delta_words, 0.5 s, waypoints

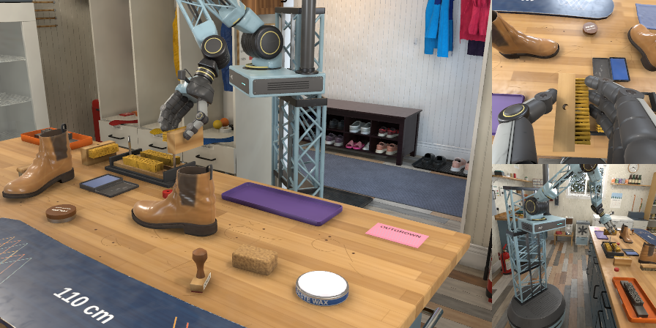R -203 361 1455, -39 76 -51, -79 1 61, 52, tips 0 -40 176, 30 28 178, 0 35 178, -30 36 178. Base. Camera 530, 0 31 95, 100 1 0

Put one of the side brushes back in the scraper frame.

R left 45 up 12 away 41 tipleft 1 close 15t500515497i500490497m500493498r500491498 B500500500
